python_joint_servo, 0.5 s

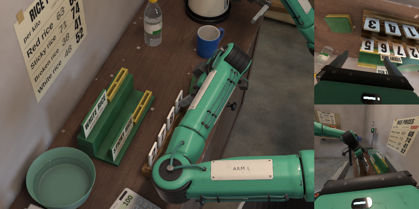R joints 9 34 22 129 -69 76 -49, 444 -255 309, 32 95 -7, 92 -29 28, 110. L joints 77 17 -82 119 47 -102 90, 518 -22 161, 55 -4 -84, 7 100 0, 110. Torso joints 600. Camera 306 908 1316, 20 -58 -79, -95 -33 0
right.servo_j([0.162, 0.587, 0.389, 2.258, -1.196, 1.334, -0.860])
right.gripper.move(0.110)
left.servo_j([1.347, 0.300, -1.428, 2.085, 0.829, -1.775, 1.572])
left.gripper.move(0.110)
torso.move(0.600)

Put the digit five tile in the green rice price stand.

left.servo_j([1.309, 0.313, -1.462, 2.033, 0.775, -1.712, 1.539])
left.gripper.move(0.057)
